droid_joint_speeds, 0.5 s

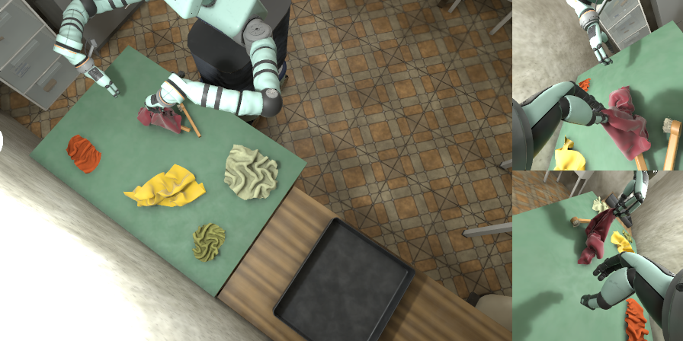R joints 96 64 -41 92 135 -97 1, 613 -140 93, 0 0 -100, 18 98 0, 40, tips 13 13 105, 18 66 105, 3 66 105. L joints 123 73 -69 107 123 -74 32, 585 90 146, 1 -2 -100, -58 82 -3, 0, tips 12 -33 106, 18 -42 105, 4 -43 105. Torso joints 40. Base. Camera 797 667 1245, -20 -15 -97, -57 82 -1

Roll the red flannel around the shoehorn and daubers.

[0.00, 0.00, 0.00, 0.00, 0.00, 0.00, 0.00, 0.50, 0.000, 0.000, 0.000, 0.000, 0.000, 0.000, 0.000, 0.000, 0.000, 0.04, -0.01, 0.02, 0.01, 0.00, 0.00, 0.04, 1.00, 0.000, 0.000, 0.000, 0.000, 0.000, 0.000, 0.000, 0.000, 0.000, 0.000, 0.000, 0.000, 0.000]
